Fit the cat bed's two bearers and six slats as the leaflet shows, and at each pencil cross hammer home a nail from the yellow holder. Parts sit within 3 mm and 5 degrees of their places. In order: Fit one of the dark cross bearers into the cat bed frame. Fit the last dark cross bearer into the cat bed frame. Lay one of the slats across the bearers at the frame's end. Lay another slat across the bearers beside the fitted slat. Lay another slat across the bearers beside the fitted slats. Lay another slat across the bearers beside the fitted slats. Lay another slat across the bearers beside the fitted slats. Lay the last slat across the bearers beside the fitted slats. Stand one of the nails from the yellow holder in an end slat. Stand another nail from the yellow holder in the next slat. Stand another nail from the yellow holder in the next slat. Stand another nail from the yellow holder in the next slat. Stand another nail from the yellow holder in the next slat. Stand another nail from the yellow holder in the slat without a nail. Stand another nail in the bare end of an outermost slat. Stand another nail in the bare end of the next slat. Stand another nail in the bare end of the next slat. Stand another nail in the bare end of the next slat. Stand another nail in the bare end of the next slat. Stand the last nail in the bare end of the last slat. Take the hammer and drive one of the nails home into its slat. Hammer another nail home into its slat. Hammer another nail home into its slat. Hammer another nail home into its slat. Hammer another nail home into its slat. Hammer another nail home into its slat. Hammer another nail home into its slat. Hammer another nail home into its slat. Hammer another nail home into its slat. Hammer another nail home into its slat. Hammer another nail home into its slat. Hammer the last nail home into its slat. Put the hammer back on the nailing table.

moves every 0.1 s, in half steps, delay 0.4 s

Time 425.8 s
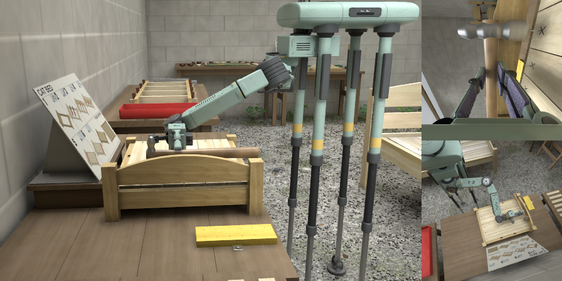C515 R479580514509505401499600505023e554535585

R486440496501498506500
R532628538507500457500
R510570512501502484500
R469378469494500540500
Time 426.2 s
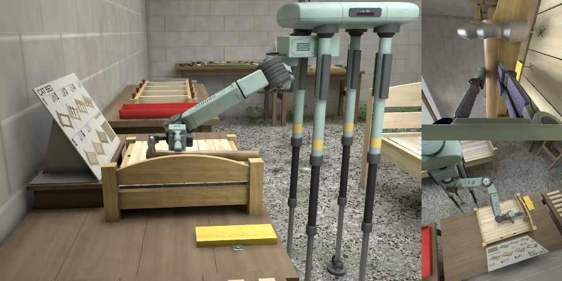C515 R479581513509505401491599505023e554536584

R493444493502500514500e499474504
R535630534506502460500e493534495
R510570512501502484500e499520496
R470382471494498540500
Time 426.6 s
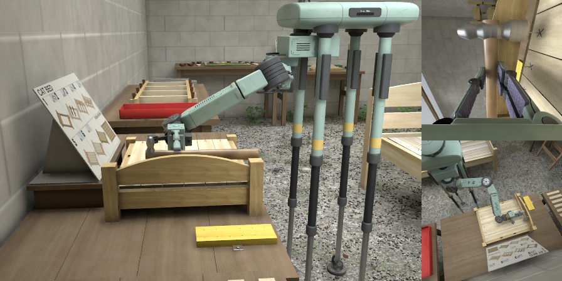C515 R479581514509505401495600505023e554536585

R493442491502498514500
R535626532506500460500
R509570509501502484500
R468382471496500540500
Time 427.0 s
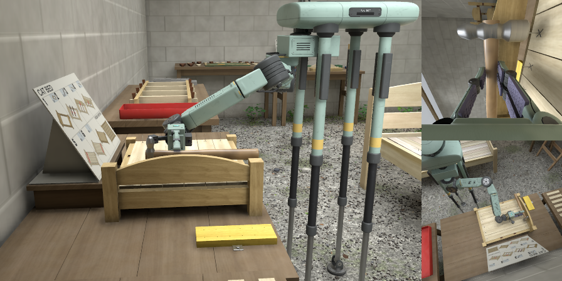C515 R479581514509505400495600504022e553536585

R493444493504498515500
R537630534506500460500e493538495
R510576512501504484500
R470382471494500540500
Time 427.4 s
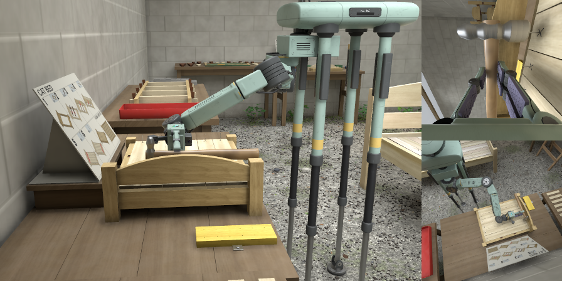C515 R479582514509505401495600504022e553537585

R495446493504498515500
R537636536507500459500
R508576511501502482500
R468380471494500540500
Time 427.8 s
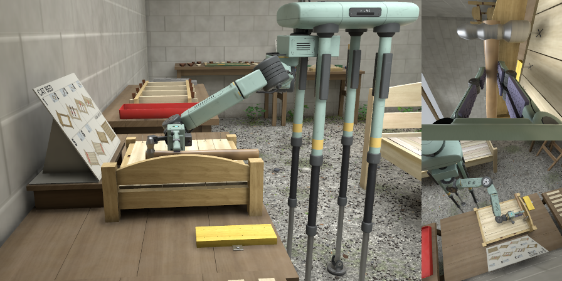C515 R478581514509505400495600504022e553536585

R495448493504498513500
R539636535507502459500e495542493
R508576511501504484500e496516497
R468382471494500540500e501460508
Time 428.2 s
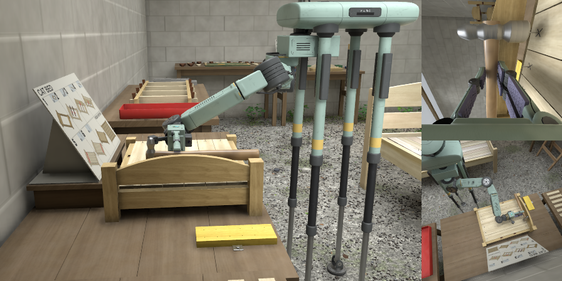C515 R478581514509505401495600504023e553537585

R493446493504498513500
R539636535509500459500
R510576512501502482500
R466370470493500541500
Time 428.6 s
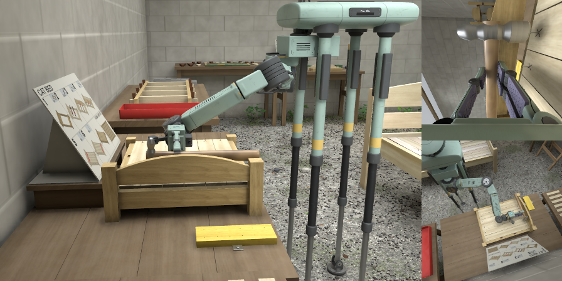C515 R479582514509504400495600504023e553536585

R482378489502500523500
R519536533507502469500
R522616538503502456500
R511576520
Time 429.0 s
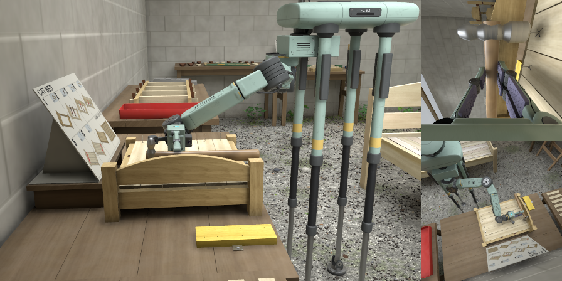C515 R479582514509505401495600504022e553537585

R507530507
hold
hold
hold
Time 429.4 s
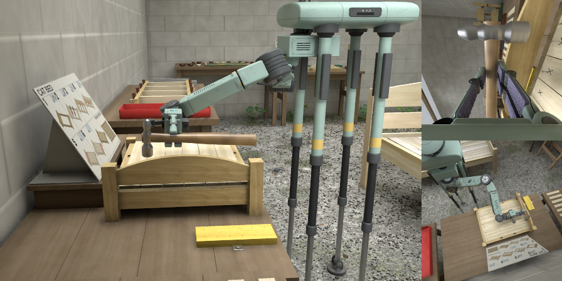C515 R478574515509506401497600506022e554532585

hold
R500500500500500500500
hold
R488456486499496518500
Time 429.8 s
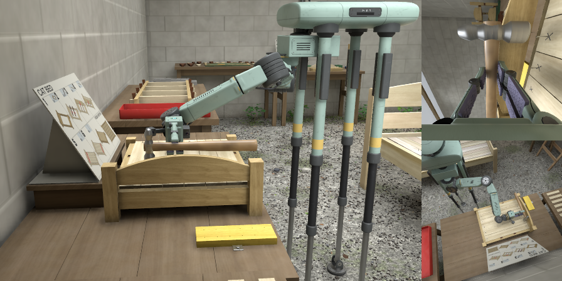C515 R478578516510507401499600506022e553534585

R468382458494490548500
R483434469497490532500
R527616521503494470500e478544499
R531642531504500460500e491544494
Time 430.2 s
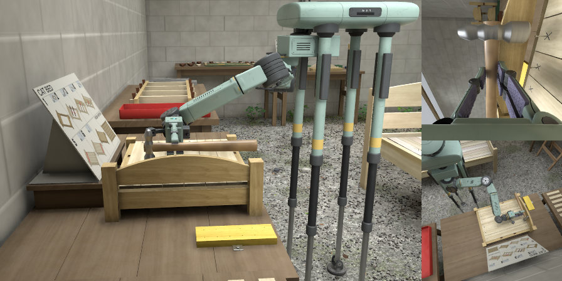C515 R478578516510507401498600507022e553534585

R482442485495500519500e501480504
R474376474498500536500e507456505
R519552519503500480500e498518498
R528630529504502462500
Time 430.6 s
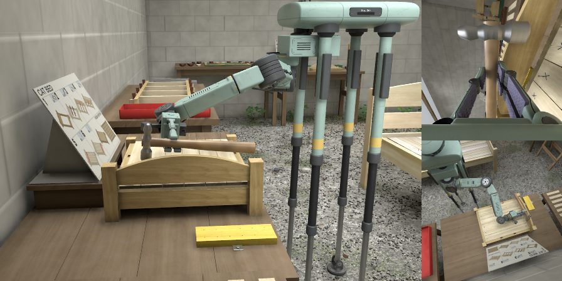C515 R479583515516508402496600507022e550536586

R480450483495500519500
R474378474498498536500
R521548520503500482500
R528634531504504462500
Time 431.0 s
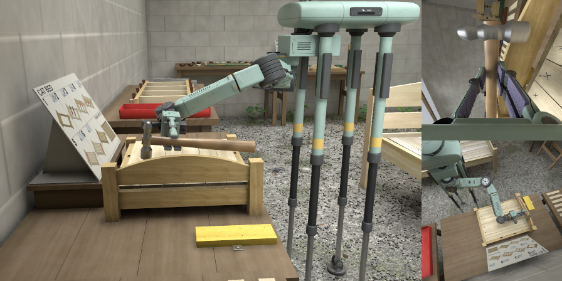C515 R479582515516509402496600508022e550535586

R480450483495502519500
R474378474498498536500
R523548518503498480500e496514499
R528636531504502460500
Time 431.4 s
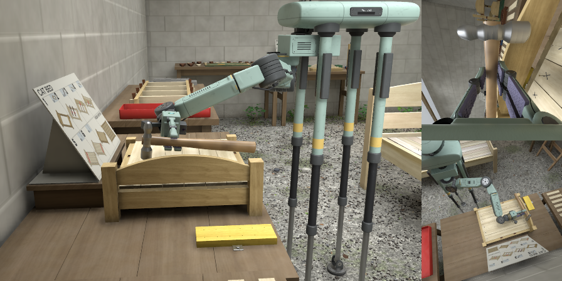C515 R479582515516509402496600508022e550536586

R482458485495502517500
R474380476498500536500
R523548518503498482500
R528634529504502462500
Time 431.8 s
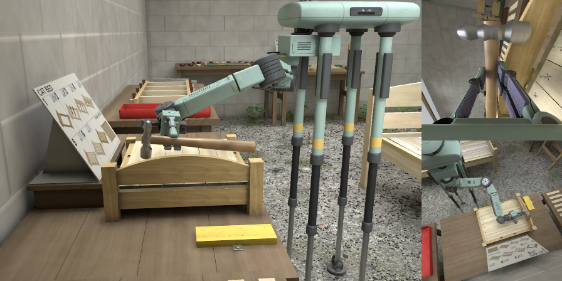C515 R479582515516508402496600508022e550535586

R480452483495502519500
R475380476499498534500
R523550520505498481500e494514499
R528636531504502462500
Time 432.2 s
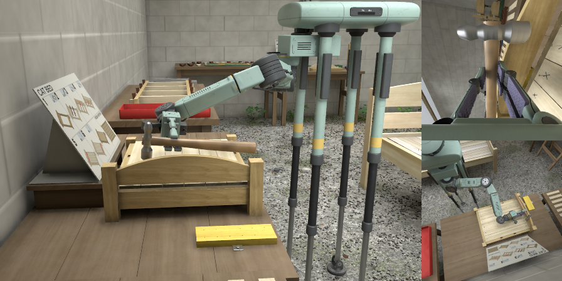C515 R479582515516508402496600508022e550536586

R482456485495502519500
R475380476496500536500
R521552518503500480500
R528640529504502460500
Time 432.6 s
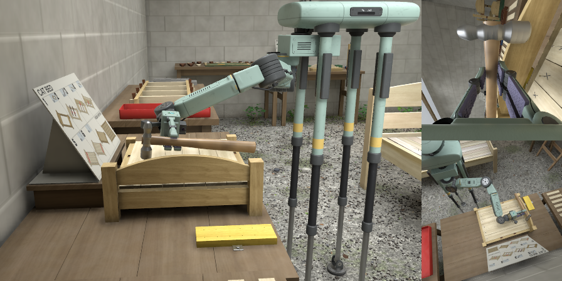C515 R479582515516509402496600508022e550536586

R482458485495500517500
R475382476500498536500
R523554520505500481500e494514499
R528638529504504462500e497542493
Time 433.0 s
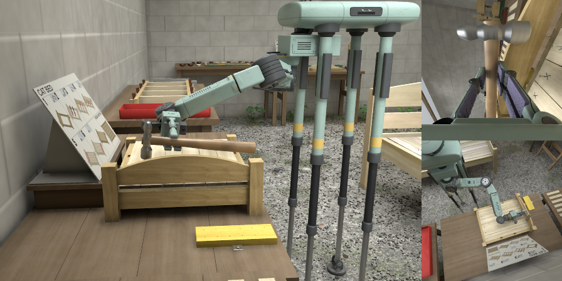C515 R479582514515508402496600508022e550536586

R482458485495502517500e502486502
R475382476501498535500e505460505
R523550520505498481500e496520497
R528636529504502462500e497544493
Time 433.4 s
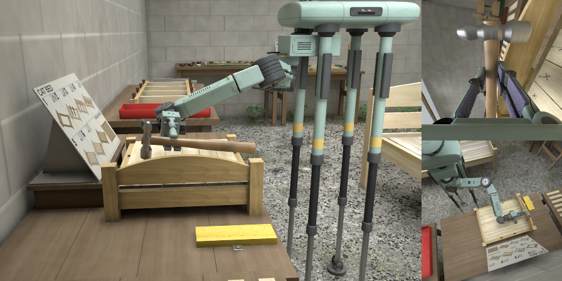C515 R479582515515508402496600508022e550536586

R482460485493502517500
R474384476499500534500
R523558520505500479500
R530636529504502462500
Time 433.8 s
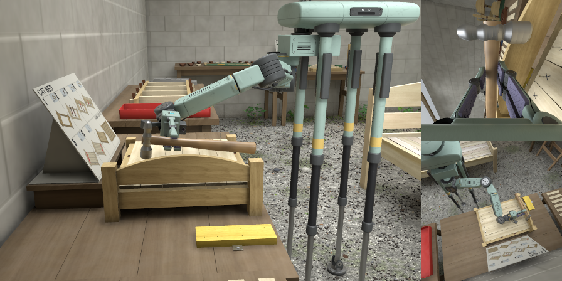C515 R479582515516509402495600508022e550535586

R484458485495500517500
R466344474498498540500
R502448512503500494500
R524588538505504458500
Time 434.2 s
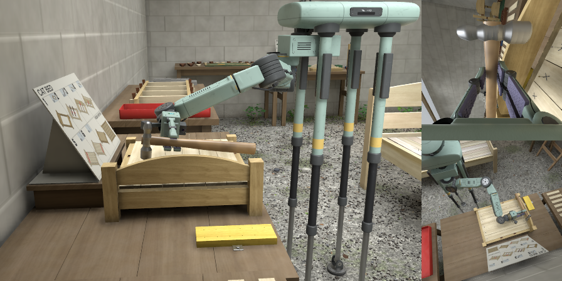C515 R479583515515509402496600508022e550536586

R520596526501502468500
R509540509
hold
hold
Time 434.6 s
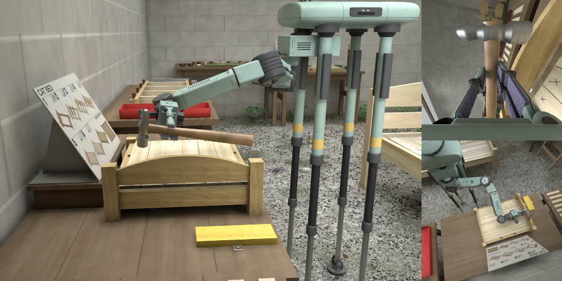C515 R477571514515509402491599507022e550532586

hold
hold
hold
hold
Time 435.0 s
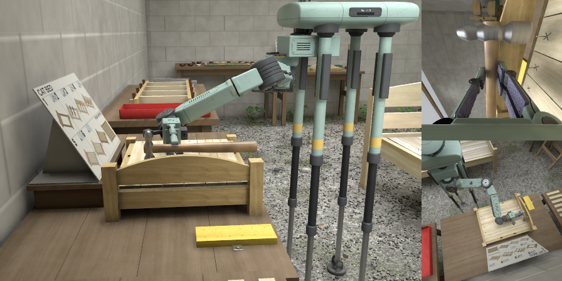C515 R478579516516507401499600507022e550537586

R478420472497492532500
R467374454494486550500e475470514
R500498490499488508500e477510506
R537660536505498454500e485562496
R510564512501502484500
R468372471494500540500
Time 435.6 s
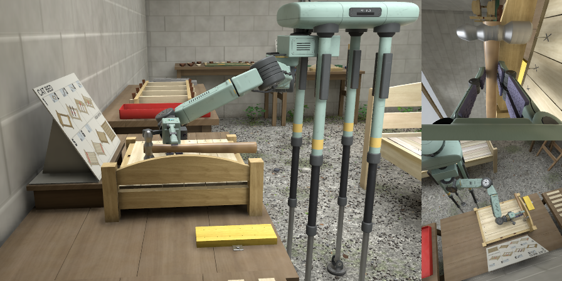C515 R477576514517508402493600506022e549536586

R491444491502498514500
R533622532506500462500
R508566511501502484500
R468374471494500540500e499450508
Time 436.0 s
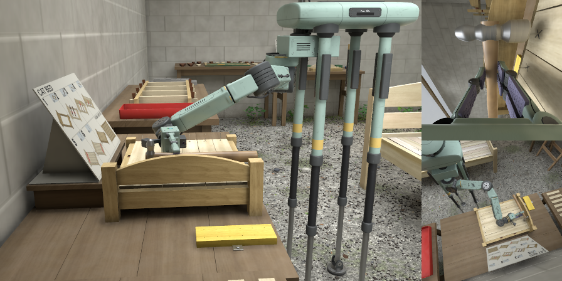C515 R478583514521506402495600505023e546540586

R493444493502498512500e499474504
R533622534506502462500e493544495
R508570511501502484500
R467374468491500541500
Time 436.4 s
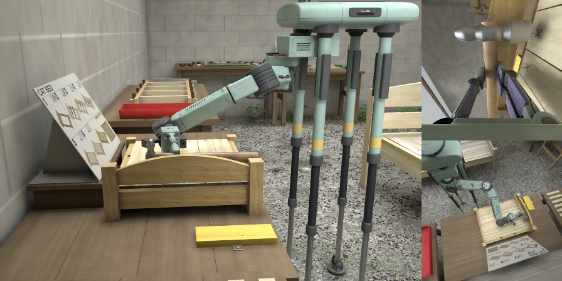C515 R478583514521506403495600505023e546541586

R491442491502498514500
R533626532506502460500
R508572511501502482500
R468378471494500540500e499452508
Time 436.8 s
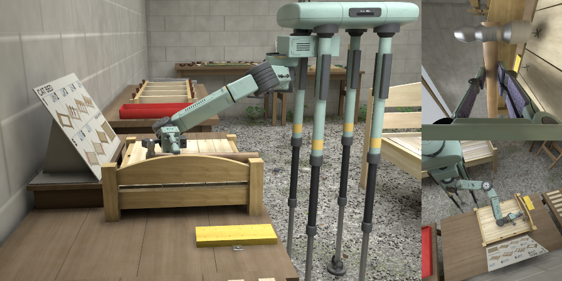C515 R478583514521506402495600505023e546540586

R491444493502498514500e497476504
R535630534506500460500e495546495
R510576512501502482500
R468380471494500540500
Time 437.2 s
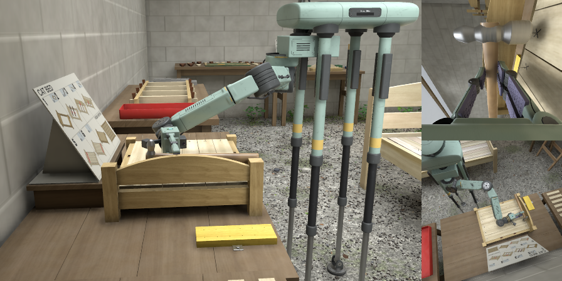C515 R478583514521506402495600505023e546541586

R493442493502498514500
R535632534506502460500
R510578512501502482500
R470384471494500538500
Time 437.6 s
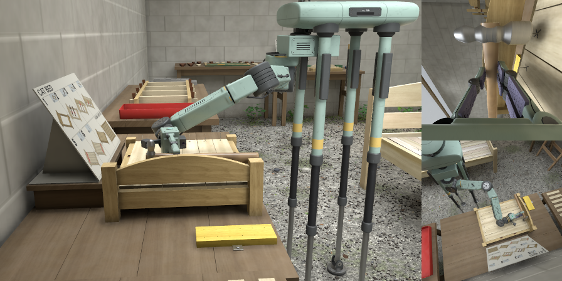C515 R478584514522506403496600505023e546541586

R493442493502498514500e501472504
R537632534506502460500
R508574511501502484500
R468380471496500540500
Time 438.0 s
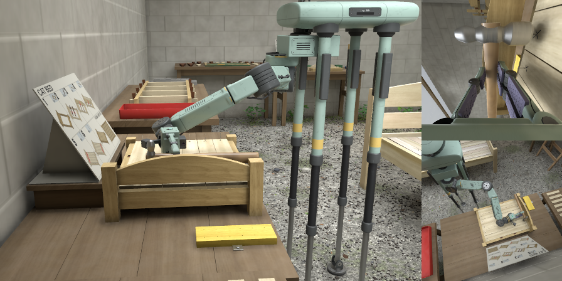C515 R478584514522505403495600504023e546541586

R493444493502498514500
R535632534507502459500
R509572509501504482500e501520496
R468372471494500540500e501448508
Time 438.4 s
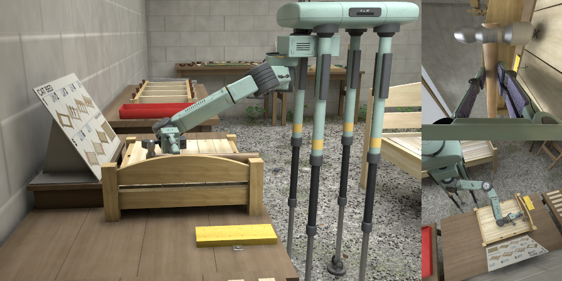C515 R478584514522505403495600505023e546541586

R483374491502498525500
R519530533506500473500
R525614536505502458500
R512572516501500480500
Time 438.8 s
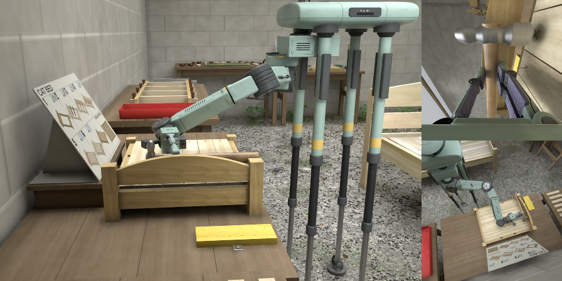C515 R478584514521505402496600504023e546541586

R507528507
hold
hold
hold
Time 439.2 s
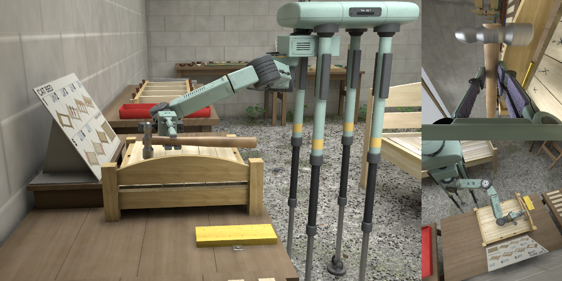C515 R477576515522507403497600506022e546536587

hold
R500500500
R502500500
R514498502498498500500
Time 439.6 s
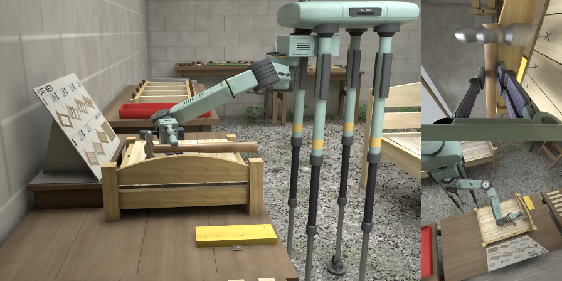C515 R478580516522507403499600507022e546538587

R528498504498496500500
R547500508500492500500
R559500509500490500500
R558498507500492500500
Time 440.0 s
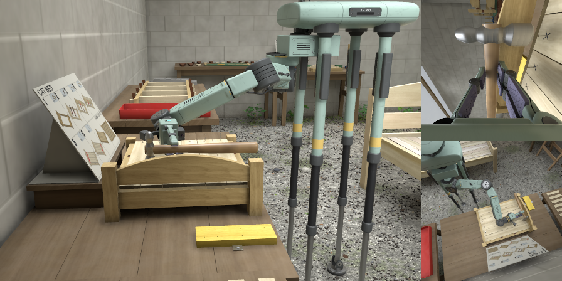C515 R478580516523507403499600507022e546538587

R540498504498494502500
R520498503
R506498503500498500500
hold
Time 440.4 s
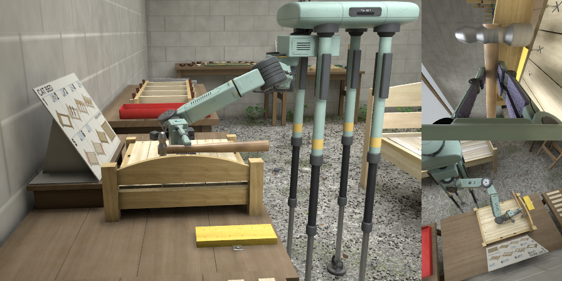C515 R488580518527507404499600507022e551537585

R500498500
R509488497497500506500
R558436481496500528500
R594402470495502542500
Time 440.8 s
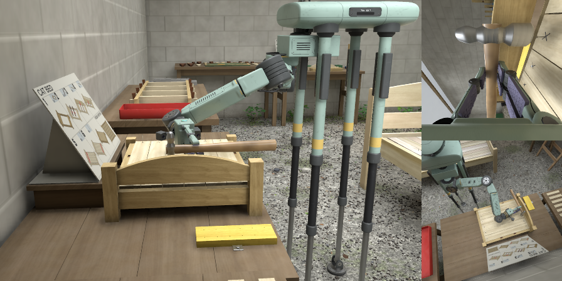C515 R492580519529507405499600507022e555536584

R527504482499500506500
R420648506503500458500
R427608513501500470500
R545420497496502528500
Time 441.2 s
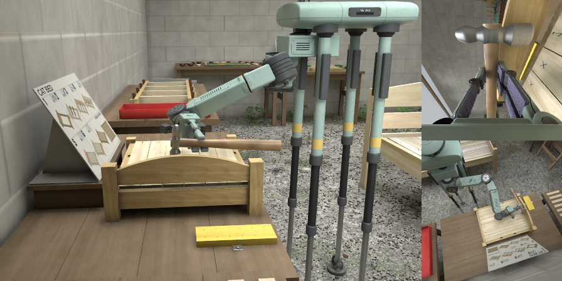C515 R498573516528509404488599505022e560533584

R589376490503504535500
R494514501502502490500
R402652515507502455500
R467544507502500488500
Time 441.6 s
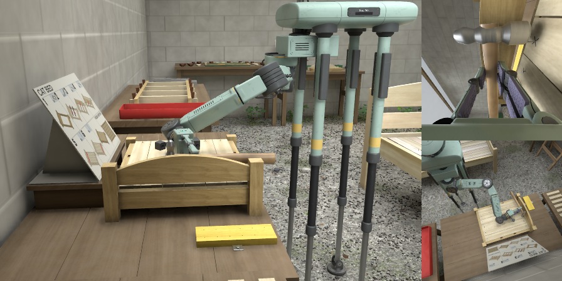C515 R493585516529506405495600505023e553540584

R582362491494500540500
R558418493501502520500
R442596509503500468500
R413636514502498460500
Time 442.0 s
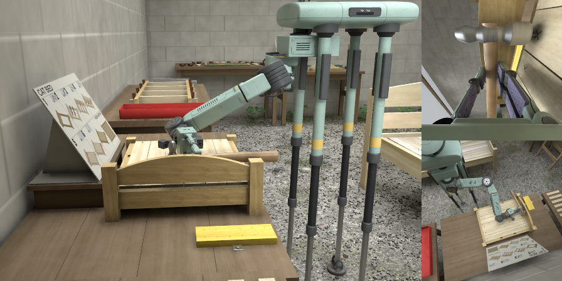C515 R491587515529504405499600504024e556539584

R520460501496500514500
R590366492502504541500e624404495
R517478497502502502500e516480501
R409646514507502455500e373590510
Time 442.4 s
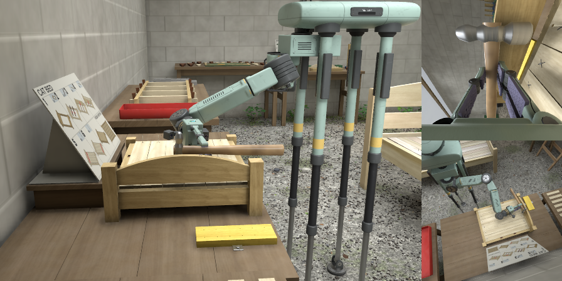C515 R493587515529507405499600507023e560536583

R444582509504502476500
R568386493495500534500
R580392493500500528500
R469554505501498480500
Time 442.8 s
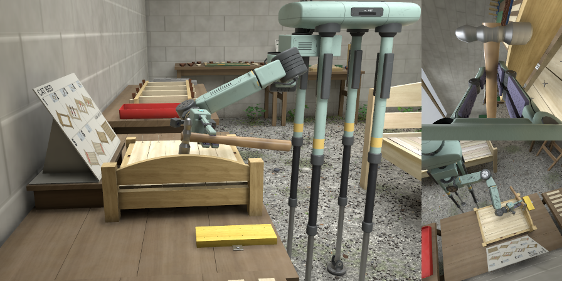C515 R499579515528509404490599507022e566531583

R402648515503500456500
R491504503498500502500
R593362490499502542500
R541444494500502512500
